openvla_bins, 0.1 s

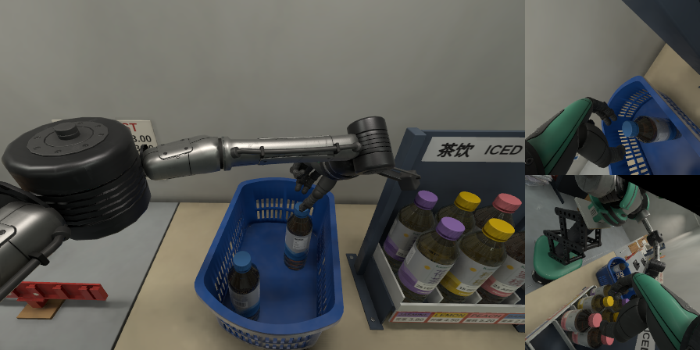R 478 35 286, -8 65 76, -96 16 -24, 46, tips 15 16 124, 23 77 125, 6 77 125, -10 40 66, -22 39 60. L 90 47 511, -41 72 56, -10 58 -81, 45, tips 15 -17 124, 24 -77 126, 6 -77 125, -10 -41 66, -21 -39 59. Base. Head 0 28. Camera 589, 0 -82 -58

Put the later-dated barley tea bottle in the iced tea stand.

128 128 128 128 128 128 122 128 128 128 128 128 128 128 128 128 128 128 128 128 128 128 130 133 135 128 128 128 120 128 128 128 128 128 128 128 128 128 128 128 128 128 128 128 128 128 128 128 128
